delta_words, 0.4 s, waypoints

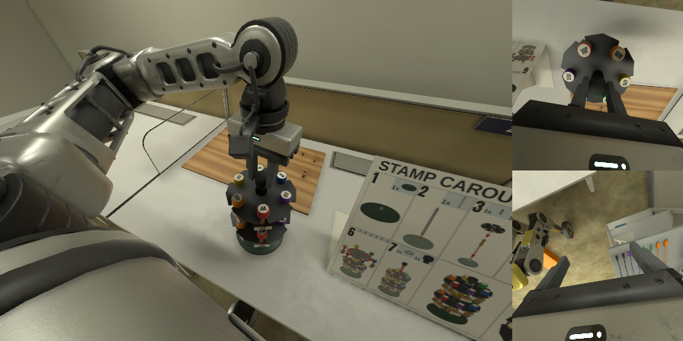R 496 200 -365, 0 100 0, 85 0 -52, 110. L 11 250 235, 0 100 0, -84 0 54, 30. Base. Head 31 45. Camera 482, 0 70 71, 100 0 0

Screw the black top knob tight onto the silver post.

R right 0 tipaway 0 L right 1 down 2 away 1 cw 48 close 8 E499500
